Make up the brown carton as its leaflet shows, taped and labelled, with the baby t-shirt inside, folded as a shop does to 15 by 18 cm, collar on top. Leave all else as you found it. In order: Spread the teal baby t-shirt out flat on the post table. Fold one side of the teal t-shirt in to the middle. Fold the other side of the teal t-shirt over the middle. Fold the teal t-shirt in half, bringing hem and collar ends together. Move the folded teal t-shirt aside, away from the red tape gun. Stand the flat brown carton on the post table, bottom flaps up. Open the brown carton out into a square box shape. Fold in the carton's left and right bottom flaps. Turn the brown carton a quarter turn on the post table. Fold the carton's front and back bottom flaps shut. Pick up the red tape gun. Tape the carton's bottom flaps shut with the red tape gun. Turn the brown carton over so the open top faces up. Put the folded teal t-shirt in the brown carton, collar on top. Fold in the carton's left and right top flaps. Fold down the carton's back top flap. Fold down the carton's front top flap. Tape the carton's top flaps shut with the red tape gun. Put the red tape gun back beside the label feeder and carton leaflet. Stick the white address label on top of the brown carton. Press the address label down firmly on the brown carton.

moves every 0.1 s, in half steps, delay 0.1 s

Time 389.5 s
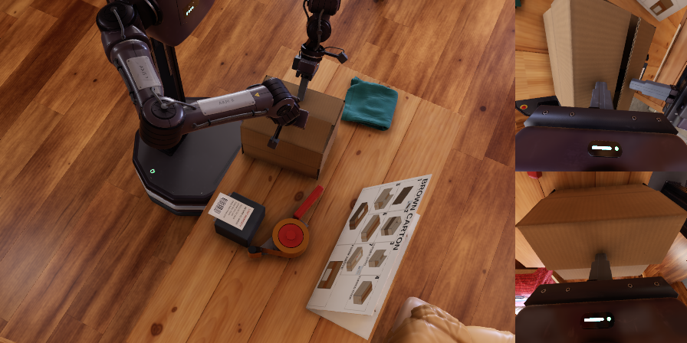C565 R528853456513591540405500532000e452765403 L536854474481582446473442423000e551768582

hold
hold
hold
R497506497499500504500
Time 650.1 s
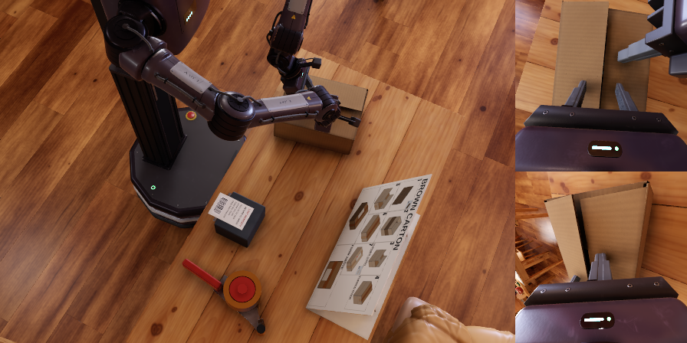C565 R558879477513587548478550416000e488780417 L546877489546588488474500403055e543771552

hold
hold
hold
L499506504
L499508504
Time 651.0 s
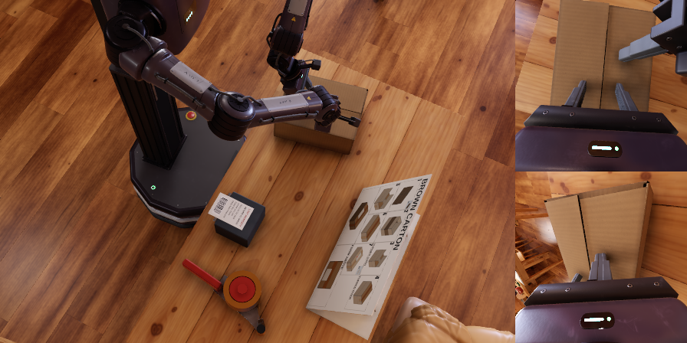C565 R558879477513587548478550416000e488780417 L546878489546588488474500403055e542772552

L500506506
L500508506
R496512499 L500510506
hold
hold
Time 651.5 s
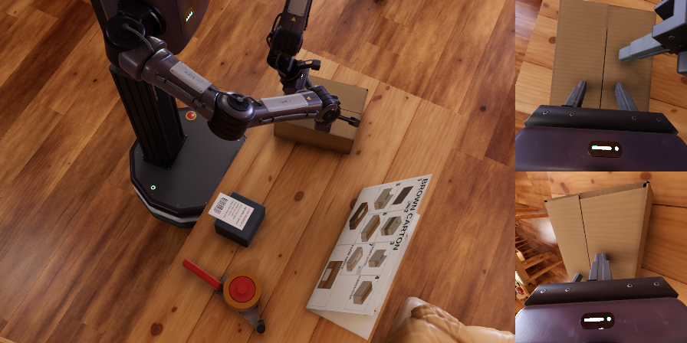C565 R558879477513587548478550416000e488780417 L546878489546588487474500403055e542772552

R494506496 L500512506
R495498493
R495486485 L500514506
R495474480
R495466480
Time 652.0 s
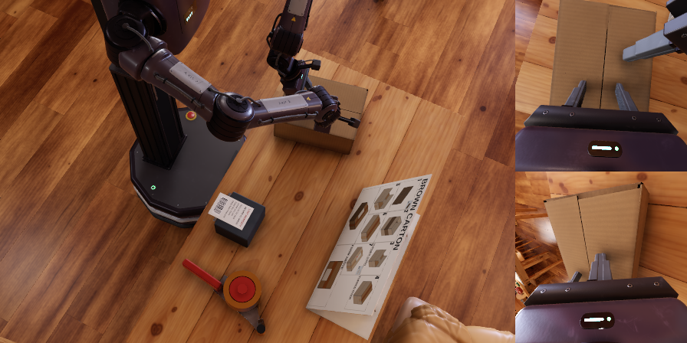C565 R558876474513587548477549416000e487778414 L546878489546588488474500403055e542772552

R493466481
R490470478
R489476474500502500510
R481480471498502501508
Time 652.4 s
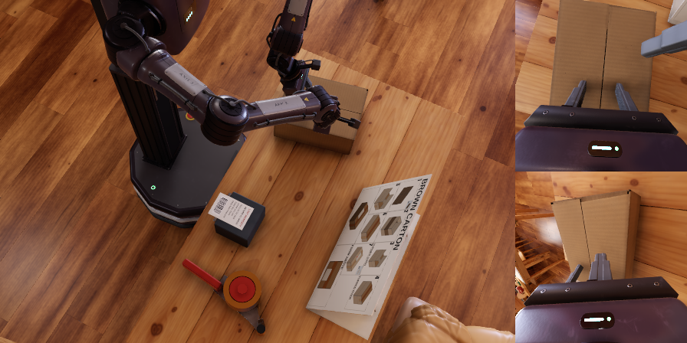C565 R556869469513587548477549416000e484774409 L546878489546588487474500403055e542772552

R477478464496502499510
R473478452494504500500
R468480445492504501514
R464482439492506501500 L499514504
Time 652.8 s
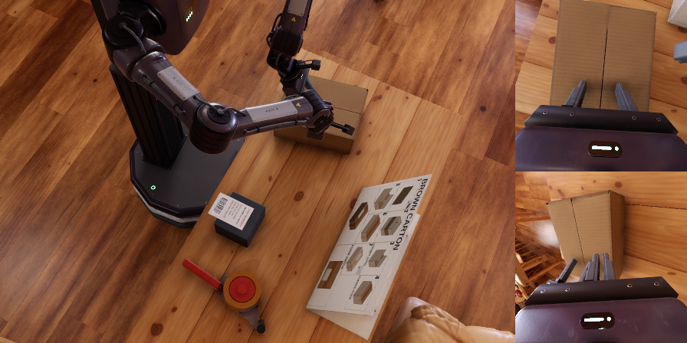C565 R550865459514589543475545415008e477770401 L546878489546588488474500403055e542772552

R461482435491506499510 L499514503
R458482428489506500500 L496514501
R457484426487508500504 L496514499
R457486424487508500500e452474470 L492514494501502502500
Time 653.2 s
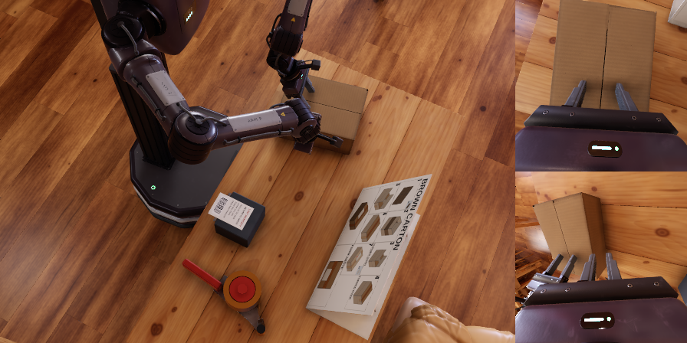C565 R541861443517592535470539413022e466765393 L546878489546588488474500403055e542773552

R454486423487508500504 L488514491
R454488423487508500500 L485514488
R454490423489508500504 L483514489
R455494427490506501500 L482514489501502502500
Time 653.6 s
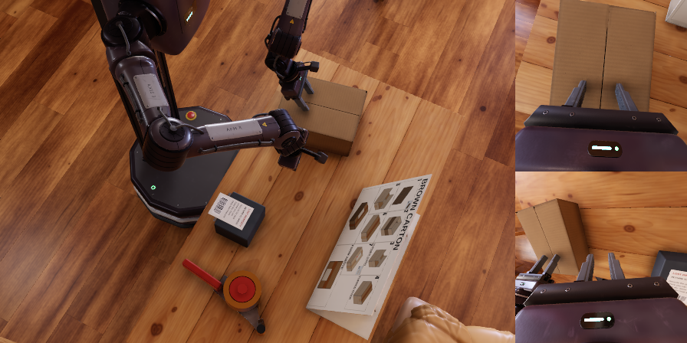C565 R532859428519595526466532412031e456762388 L544878487547588487474500404055e542773550

R457496430490506501503 L482514489
R457500430490506501500 L479514488
R454504429489506500503e452496489 L478514486501504504500
R450510429489508500500e448500491 L478514486
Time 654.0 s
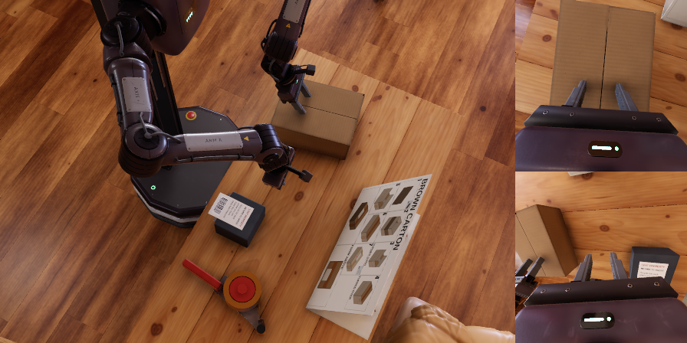C565 R523858412520596518461525411037e444761384 L542878484547587487473500404055e541775547

R446514424489508500503e444504492 L478514486
R441518421489506500500e443508494 L478514486501504504500
R440520419489506500503e446508498 L478514486
R436526421489508500500e442516499 L478514486
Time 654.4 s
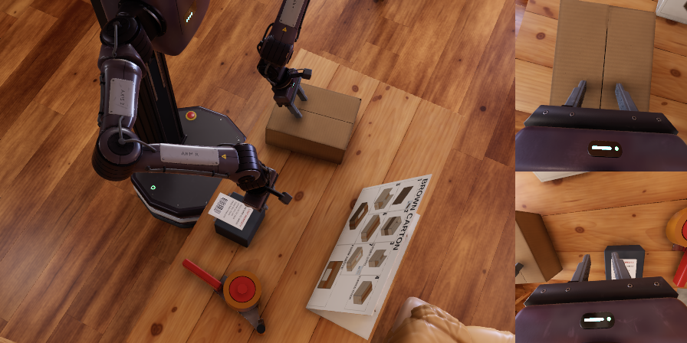C565 R509862392521597509456517412042e427762382 L538878481546587486471500404055e540776543

R436528421487508500503e445520500 L478514486
R434528419487508500500 L479514488501504502500
R436528421489508500503 L479514488
R436530425490508501500 L482514489
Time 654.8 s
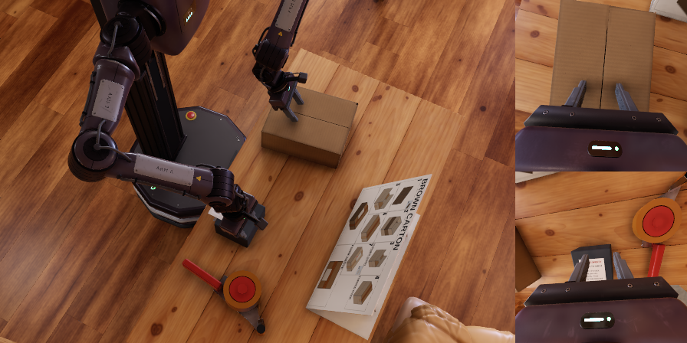C565 R495869374522598499451510414048e414766383 L535878477547587485470500405055e539777539

R439528428489506500503 L482514489501502504500
R443528433489506500500 L482514489501504504500
R446526436490506501503 L482514491
R452524442492506501500 L483514493
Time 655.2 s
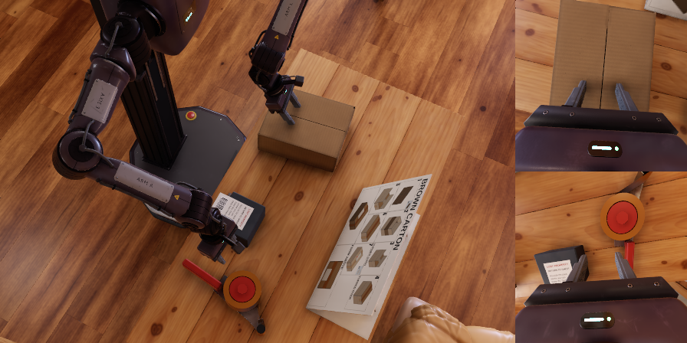C565 R482875359521597491447504415054e407767385 L533878475546587485469500405055e538778537

R458522451493504498503 L485514493
R463518460493504498500 L485514495501502504500
R470514468494504500503 L488514496
R479508478 L491514499
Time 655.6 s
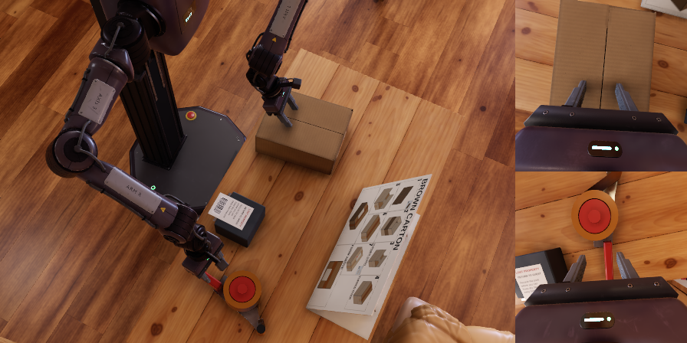C565 R475879350522597486444500417061e405768385 L531878473546587485468500405055e538778535

R487506488 L492514501
hold
R498500501
hold
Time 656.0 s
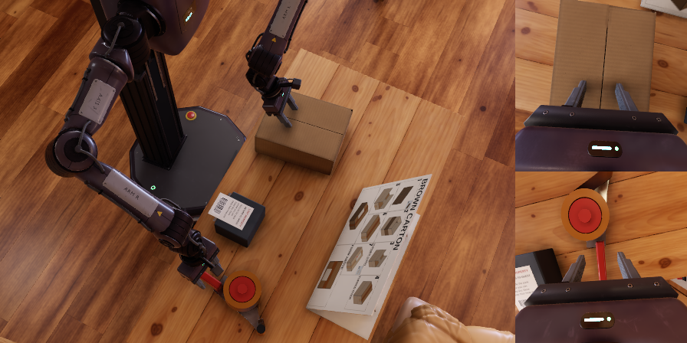C565 R472881347521597485444499417060e404768385 L531878473546587485468500405055e537778535

hold
R501502502500500500497
R501508502500500500495
R500518500
R500526500 L492514503
R501532502
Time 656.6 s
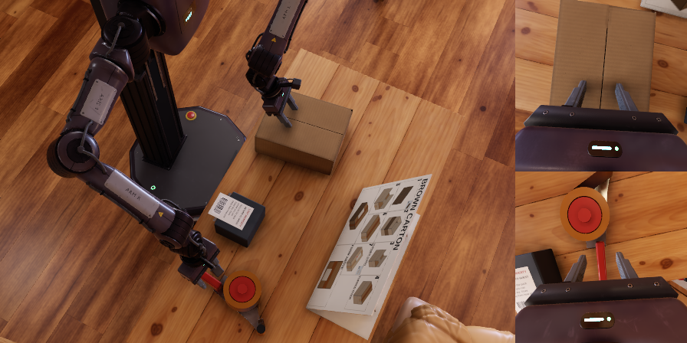C565 R473884347521597485444500417055e407768385 L531878473546587485468500405055e537778535

R501536502497500499496 L493512505
R501540502
R503540501500500500500e534520494 L494512506
R503538501
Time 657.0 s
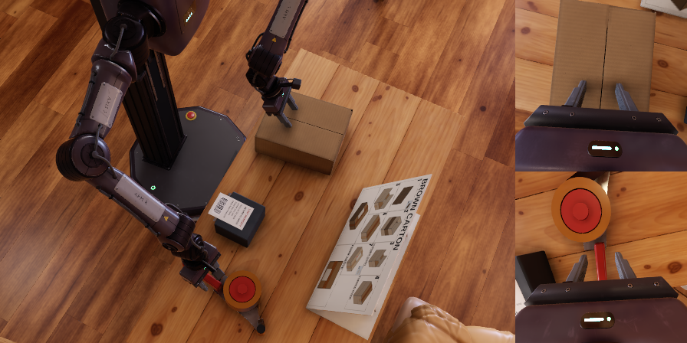C565 R473892347522596484444499417051e413771383 L531878473546587485468500405055e538779535

R501538504500500500496
R501532504
R501526502
R500518500
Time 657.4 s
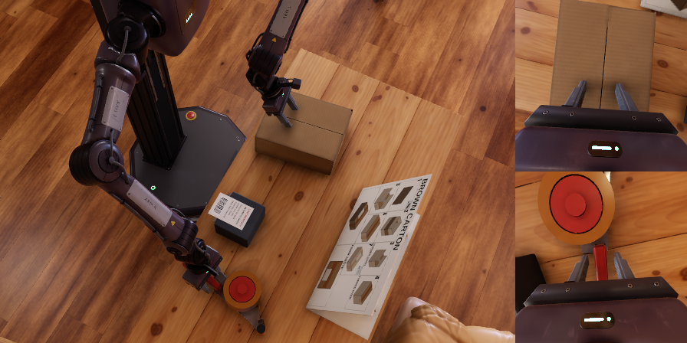C565 R474900347521597485444499417047e417774383 L531878473546587485468500405055e538779535

R499512503
R499504503
R499500503500500500497
hold
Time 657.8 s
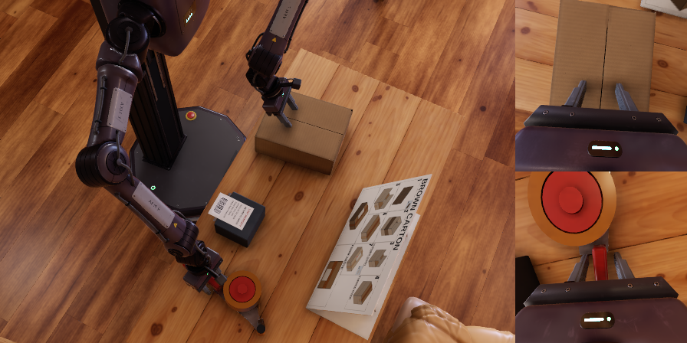C565 R474903347521596485444499417047e420775383 L531878473546587485468500405055e538779535

hold
hold
hold
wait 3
R501496504
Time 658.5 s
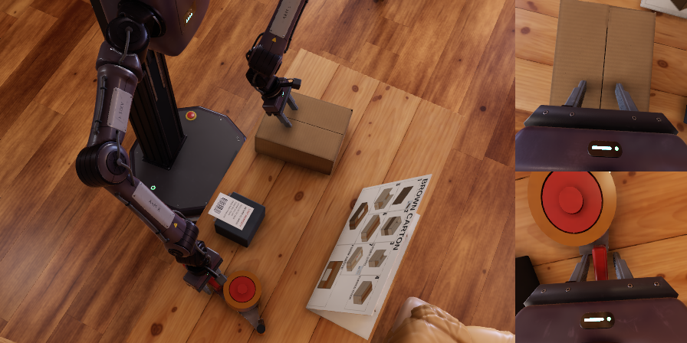C565 R474903347521597485444499417044e420775383 L531878473546587485468500405055e538779535

hold
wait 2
R498498501500500500460
R498498501500500500460
R499498503500500500460
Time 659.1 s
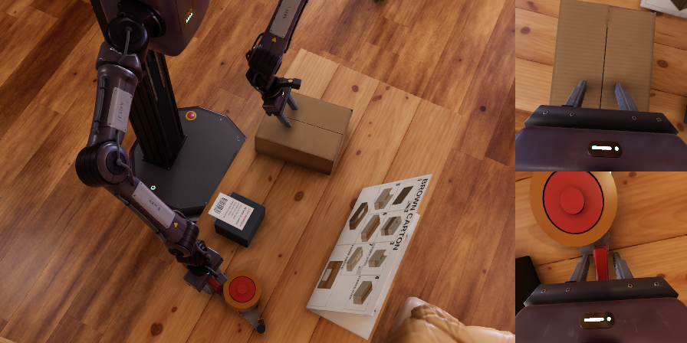C565 R474903347521597485444499417044e420775383 L531878473546587485468500405055e538779535

hold
hold
R499498503499500498467
hold
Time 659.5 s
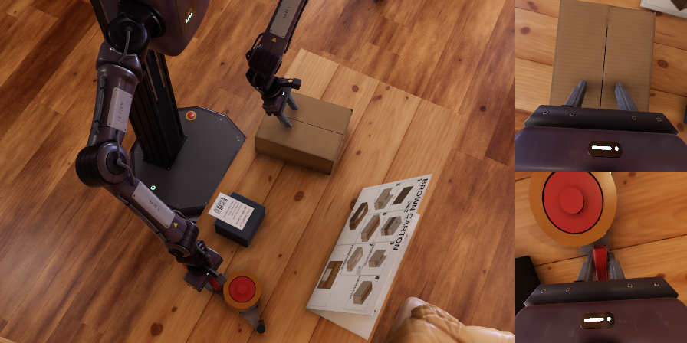C565 R474903347521597485444499417022e420775383 L531878473546587485468500405055e538779535

hold
R499498503500500500500
hold
hold
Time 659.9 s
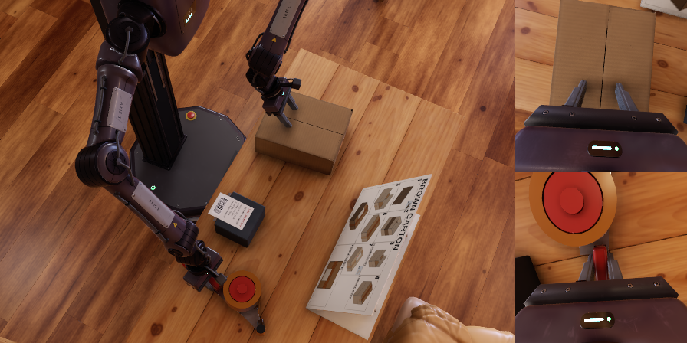C565 R474903347521597485444500417022e420775383 L531878473546587485468500405055e538779535

hold
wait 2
R501492502 L496512506501502504500
R501484502
R503470501
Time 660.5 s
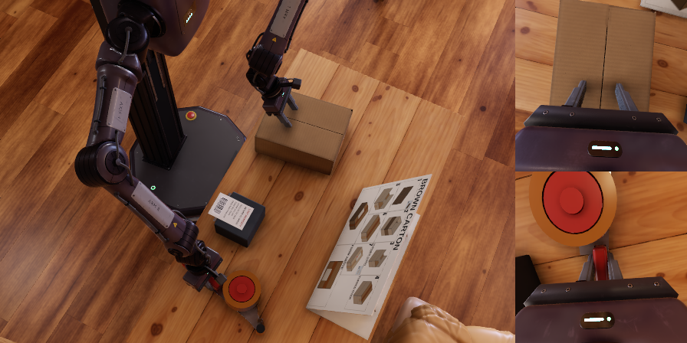C565 R473902347521597485444499417022e419775383 L531878473546588485468500405055e538778536

R503460501
R501448502
R498444501
R501442502
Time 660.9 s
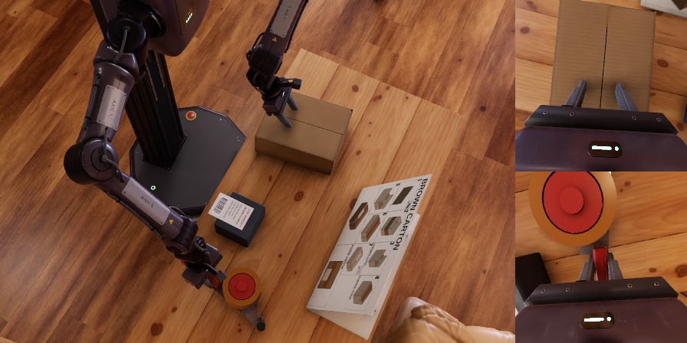C565 R474894347521597485444499417022e414772383 L531878473546588485468500405055e538778536

R501444502
R503446501
R501448504
R505452507501502497500
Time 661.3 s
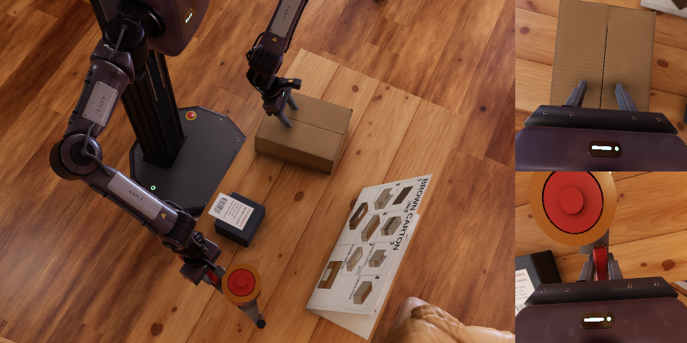C565 R474883347521597485444499417022e407769385 L531878473546588485468500405055e538778536

R508454510504504499500
R514456521507506502500
R523454528511506502500
R530454536516508503500
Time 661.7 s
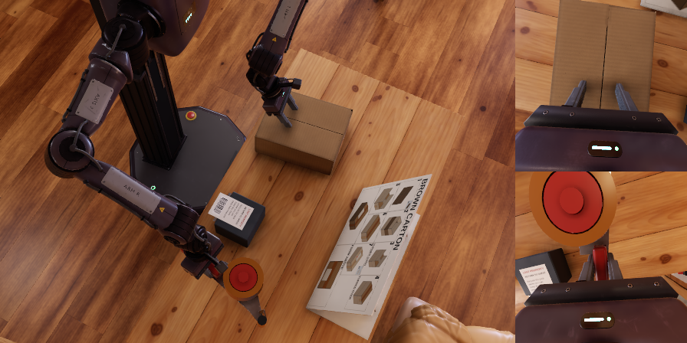C565 R476872351518598490441503420022e404768386 L531878473546588485468500405055e538778536

R533454541518512504500
R536454549520514504500
R542454553523514505500
R546454558525516506500
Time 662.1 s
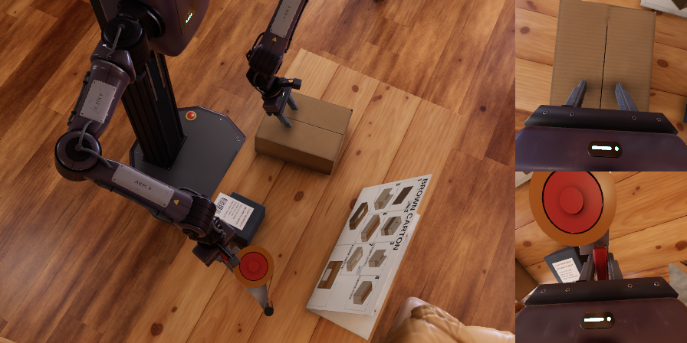C565 R483864360514599502434511426022e408767384 L531878473546588485468500405055e538778536

R551454561527518505500e552490490
R551456563527518505500e554488492
R551456563527516505500e555490494
R551458563528516507500
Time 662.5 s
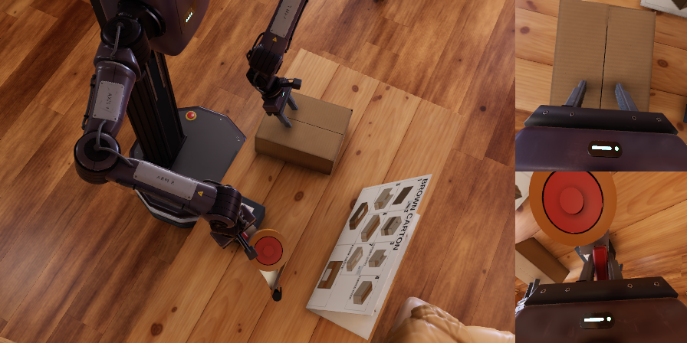C565 R496854374509597524423522441022e422765382 L531878473545588485468500405055e538778536

R555458561527518505500
R555460561525518506500e554488502
R552460558525516506500e554480504
R555458555525516504500e554476509
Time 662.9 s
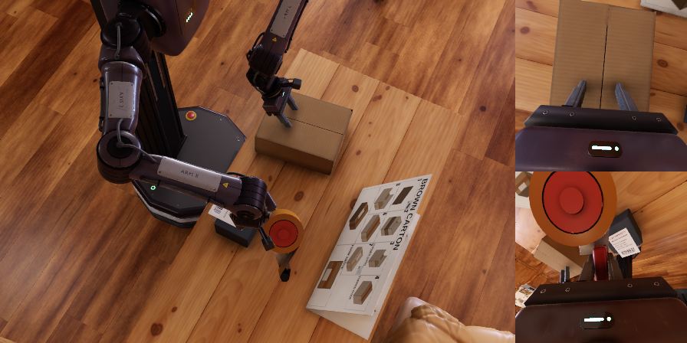C565 R507845387507590543414528457022e434762382 L531878473545588485468500405055e538778536

R557460554525516504500e555478511
R560460555525516506500e557482512
R566458555528518507500e560488513
R572458555528518507500
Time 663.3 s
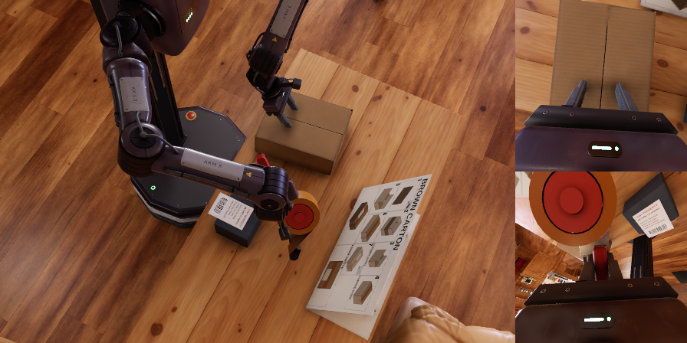C565 R521837399509579560408529475022e447758385 L531878473546588485468500405055e538778536

R574458555528518507500
R575460557528520507500
R575460558530520507500
R575464558529518505500
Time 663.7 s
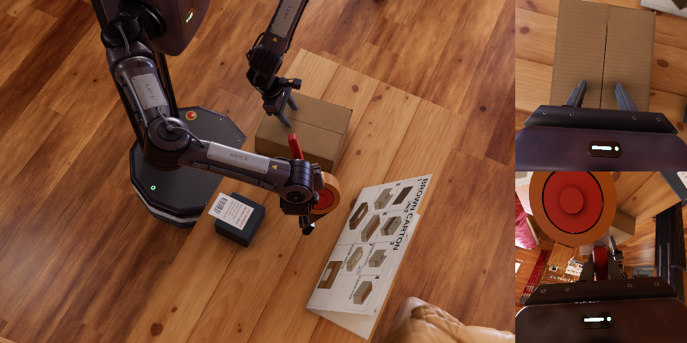C565 R538829411513565575404526495022e459761389 L531878473545588485468500405055e538778536

R575466558527518505500
R571470558523516507500
R567474557523516505500
R561480559521514505500
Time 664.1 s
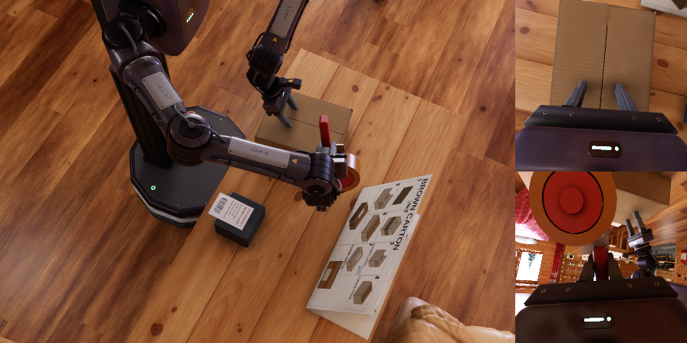C565 R554823424520550584403520511022e469767395 L531878473545588484468500405055e538778536

R554486557518512504500
R553492560516510503500
R551500563514510504500
R552504569514510504500
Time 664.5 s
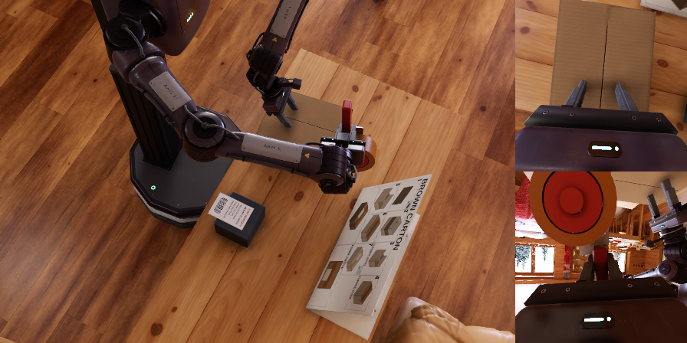C565 R566822436525539589403514521022e476774401 L531878473545588485468500405055e538778535

R550506570514510504500
R548508570513510502500
R546510566511508502500
R541510558511508502500
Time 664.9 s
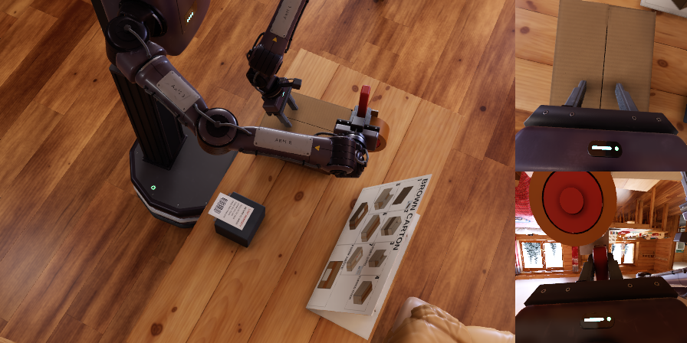C565 R578824451530531590405508529022e482781409 L531878473545588485468500405055e538778535

R534508550509506501500
R521506537504504501500
R513502525502502499500
R505500513502502499500
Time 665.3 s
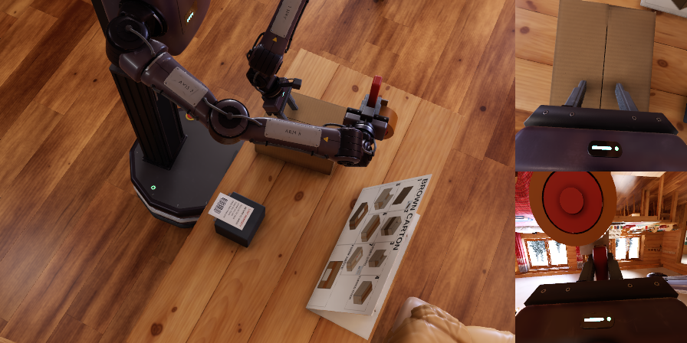C565 R584826459532527591405505532022e487783416 L531878473545588484468500405055e537778535

hold
hold
R494496502
hold
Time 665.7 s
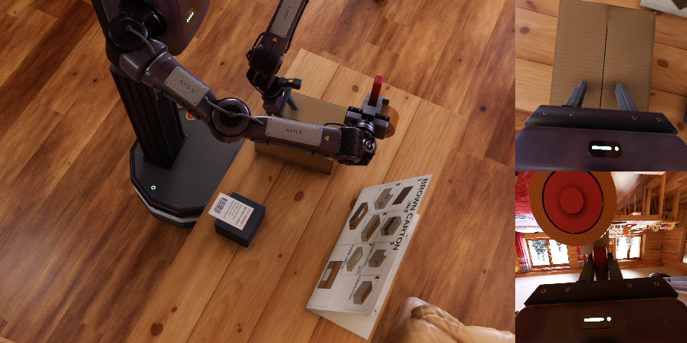C565 R584826459533526591406505533022e487784416 L531878473545588484468500405055e537778535

hold
R493496505499500498500
hold
hold
hold
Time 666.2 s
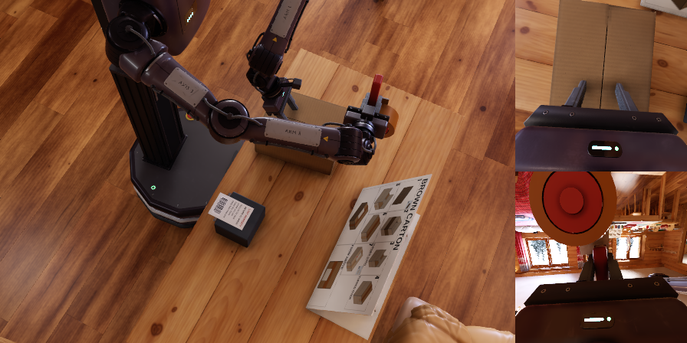C565 R584826459533526591406505533022e486784415 L531878473545588484468500405055e537778535

R495504504
R497512503500500500500
R497522503501500502500
R497530503501500502500
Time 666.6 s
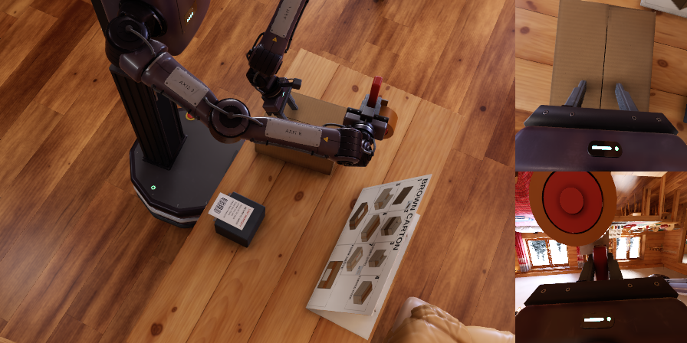C565 R584829459532526591406504532022e487785417 L531878473545588484468500405055e537778535

R497538503501500502500
R496540501501500504500
R496536501
R497530503501500502500
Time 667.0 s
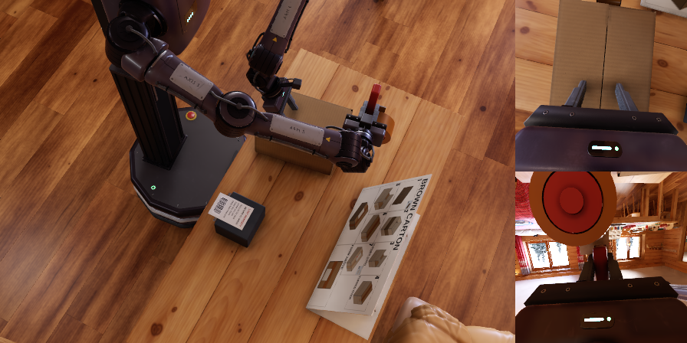C565 R584838459532526591405502532022e490787423 L531878473545588484468500405055e538778535

R497520503
R495512504501502502500
R492506503501502504500
R491500503503500503500
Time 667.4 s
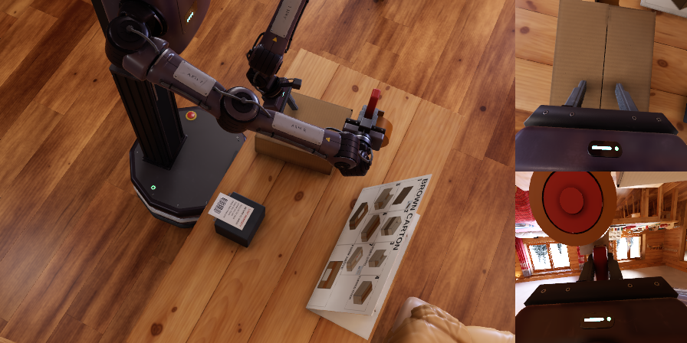C565 R584842459532526591406499533022e491788426 L531878473545588484468500405055e537778535

R491498503
R489500506501500504500
R487498506
R484498508502500506500
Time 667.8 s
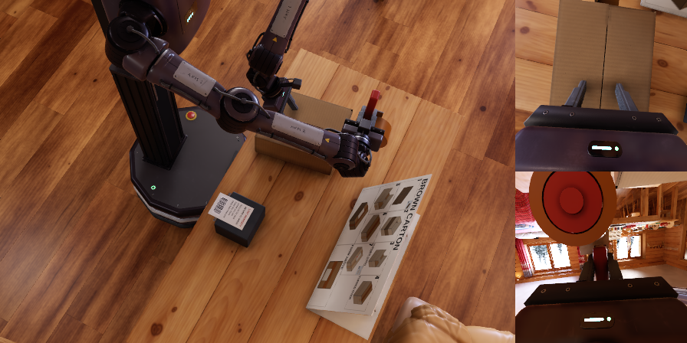C565 R584843459532526591406499533022e491789425 L531878473545588484468500405055e538778535

R482498508503500508500
R482498508
R482496508503498509500
hold
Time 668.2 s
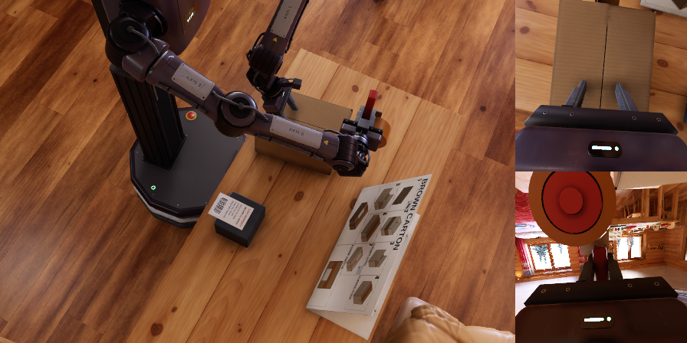C565 R583843459532526591406500533022e490789423 L531878473545588484468500405055e538778535

R484496510504498511500
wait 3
R486494507
R486490507
R486486507
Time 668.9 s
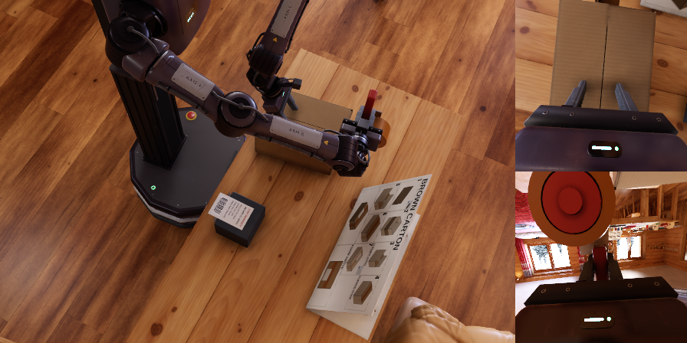C565 R583843459532526591406500533022e490789423 L531878473545588484468500405055e537778535

R486484509
R486482509
R486480509
R486478509
